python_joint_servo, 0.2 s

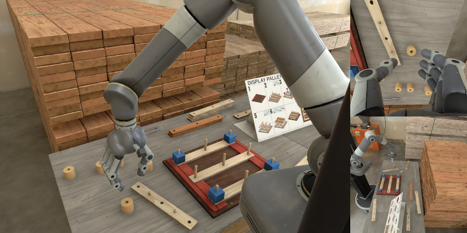R joints -30 35 28 107 -33 50 -53, 373 428 152, -2 3 -100, -32 95 4, 56, tips 0 -40 176, 30 39 178, 0 39 178, -30 39 178. Torso joints 855. Base. Camera -261 429 701, 85 -20 -48, -23 -97 0
arm.servo_j([-0.523, 0.612, 0.495, 1.865, -0.584, 0.865, -0.920])
arm.gripper.move(0.056)
arm.move_thumb(0.000, -0.040, 0.176)
arm.move_index(0.030, 0.039, 0.178)
arm.move_middle(0.000, 0.039, 0.178)
arm.move_ring(-0.030, 0.039, 0.178)
torso.move(0.855)
base.move(0.000, 0.000, 0.000)

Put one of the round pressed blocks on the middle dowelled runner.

arm.servo_j([-0.574, 0.695, 0.460, 1.840, -0.609, 0.785, -0.849])
arm.move_middle(0.000, 0.038, 0.178)
arm.move_ring(-0.030, 0.038, 0.178)
